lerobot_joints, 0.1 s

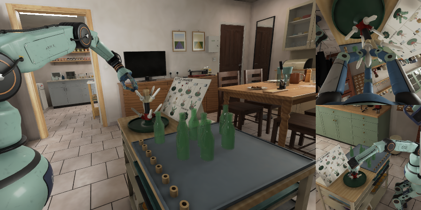R joints -42 54 47 -43 89 89, 540 306 232, 24 -59 -77, 71 -44 55, 8, tips 0 -13 146, 10 6 147, -10 5 146. Torso joints 232. Base. Camera 70 -529 344, 59 77 -23, 78 -62 -6
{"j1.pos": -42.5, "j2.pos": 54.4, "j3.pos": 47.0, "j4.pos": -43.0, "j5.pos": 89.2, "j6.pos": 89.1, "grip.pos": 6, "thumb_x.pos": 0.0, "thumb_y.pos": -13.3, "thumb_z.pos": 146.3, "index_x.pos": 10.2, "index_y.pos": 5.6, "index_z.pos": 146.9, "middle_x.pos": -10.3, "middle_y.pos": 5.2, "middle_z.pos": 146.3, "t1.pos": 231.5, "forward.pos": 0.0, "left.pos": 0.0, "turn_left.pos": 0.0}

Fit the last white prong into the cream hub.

{"j1.pos": -41.9, "j2.pos": 53.2, "j3.pos": 49.5, "j4.pos": -42.4, "j5.pos": 87.1, "j6.pos": 89.7, "grip.pos": 0, "thumb_x.pos": 0.0, "thumb_y.pos": -1.7, "thumb_z.pos": 140.2, "index_x.pos": -3.1, "index_y.pos": -4.9, "index_z.pos": 137.8, "middle_x.pos": 2.8, "middle_y.pos": -2.6, "middle_z.pos": 138.3, "t1.pos": 231.5, "forward.pos": 0.0, "left.pos": 0.0, "turn_left.pos": 0.0}
